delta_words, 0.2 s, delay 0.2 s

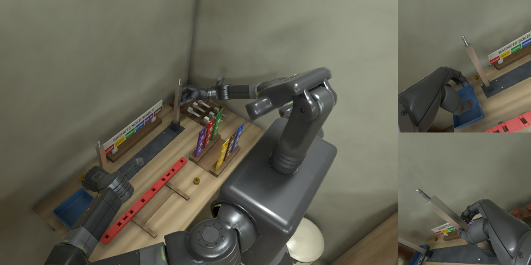R 16 948 1018, -70 22 -68, -70 -1 71, 15, tips 15 31 124, 24 61 125, 6 62 125, -10 43 56, -22 42 51. L -214 926 561, -1 98 22, 80 14 -58, 35, tips 15 -22 124, 24 -72 126, 7 -72 125, -10 -40 66, -21 -39 59. Base. Camera 1127, 8 74 66, 99 -11 0

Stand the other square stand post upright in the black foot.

R down 9 close 15t501519493i499491497m499491496r500500500l500500500 L right 0 tipaway 0t500501500i500500500m500500500r500500500l500500500 B500500500
